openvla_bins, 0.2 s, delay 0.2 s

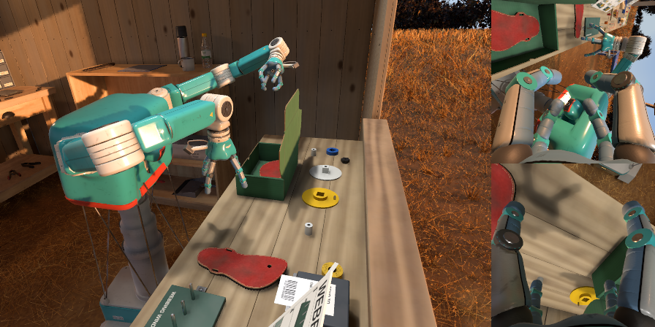R -64 43 908, 6 88 47, 56 -42 72, 126, tips 0 -73 123, 73 0 123, 0 73 123, -73 0 123. L 91 -308 1205, -23 83 -50, 53 -32 -78, 40, tips 0 27 123, 27 0 123, 0 -27 123, -26 0 123. Base. Camera 1401, -5 -89 -45

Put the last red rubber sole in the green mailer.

120 149 104 128 154 141 255 128 128 128 128 128 128 128 128 128 128 128 128 128 128 128 128 128 128 82 128 128 128 128 128 128 128 128 128 128 128 128 128 128 128
